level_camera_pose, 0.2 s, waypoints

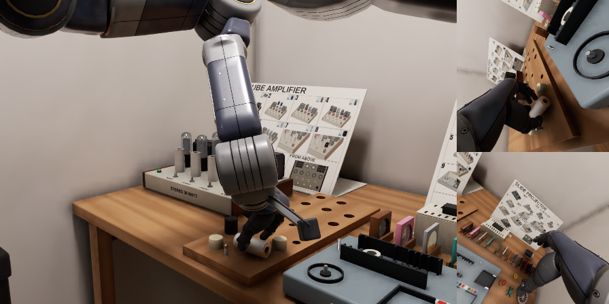R 402 11 485, 0 100 0, 69 0 73, 96, tips 15 -12 123, 21 106 124, 4 106 125, -13 107 122, -28 104 102. L 42 295 667, -31 85 42, -64 14 -76, 35, tips 15 -22 124, 24 -71 125, 6 -71 125, -10 -40 66, -21 -40 59. Base. Camera 342, 0 22 98, 100 0 0
R601503371500600500569500573096t500500500i500500500m500500500r500500500l500500500 L510574417469585542436514424035t500500500i500500500m500500500r500500500l500500500 B500500500

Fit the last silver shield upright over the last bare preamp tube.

L510576417469585542436514424035i501500500l500500499
